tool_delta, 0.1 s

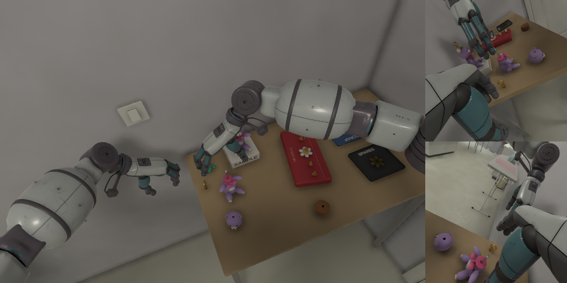R -80 705 487, 2 100 -4, -97 1 -25, 119, tips 22 -14 152, 30 130 153, 6 130 154. L -299 759 454, 0 100 0, -90 0 -44, 61, tips 21 -17 153, 30 -98 155, 6 -99 154. Base. Camera 872, -13 76 63, 99 16 0

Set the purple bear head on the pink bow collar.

R505501501500500503500t500503501i500498501m500500500 L500500500500500500501t500500500i500500500m500500500 B500500500
